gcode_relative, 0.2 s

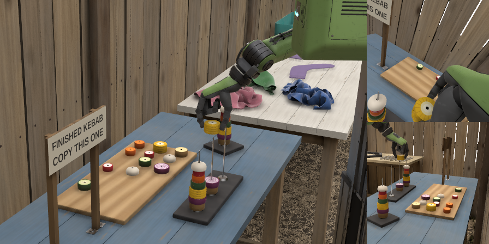R 270 -259 222, 7 19 -98, 95 -32 0, 24, tips 15 19 125, 14 73 125, 7 44 63, -10 43 56. Base. Camera 485 1280 802, -8 -93 -35, -100 8 3

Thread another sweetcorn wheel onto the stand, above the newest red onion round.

G91 G1 X-3.8 Y0.9 Z-5.7 A0.1 B-0.1 C0.6 S9.2
